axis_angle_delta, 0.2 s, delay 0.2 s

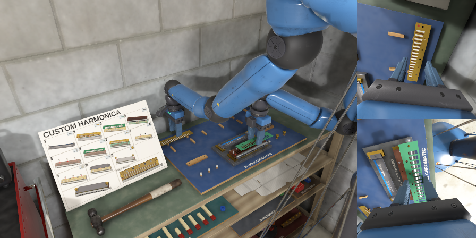R 339 -3 101, 1 1 -100, -100 1 -1, 37. L 641 207 62, 0 0 -100, 100 0 0, 47. Base. Camera -287 726 757, 74 -43 -51, -53 -85 -5

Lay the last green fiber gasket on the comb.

right position: -0.8 0.5 -0.2; rotation: 0.48 0.87 0.05 0.3; gripper: 3.3
left position: 0.1 0.0 -0.1
base: 0.0 0.0 0.0
